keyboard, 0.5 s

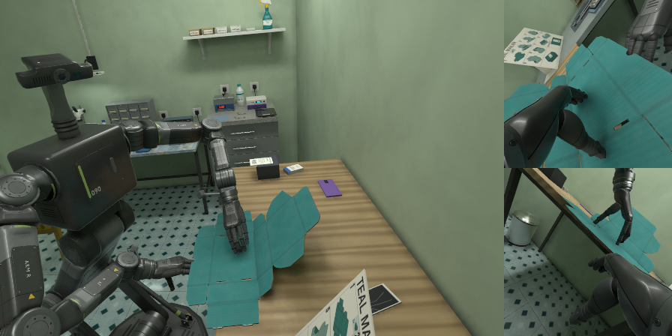R -296 780 753, 34 93 14, 86 -37 36, 96, tips 16 -12 123, 21 106 124, 4 106 125, -13 107 121, -28 104 102. L -110 684 827, 19 98 -1, -5 2 100, 96, tips 14 13 122, 21 -106 124, 4 -105 125, -12 -107 122, -28 -104 103. Base. Camera 1548, -4 44 90, 100 8 0

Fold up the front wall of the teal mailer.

R> a15 r58 w5 k2 q3 j5 L> thumb 0 -1 1 middle 1 -2 1
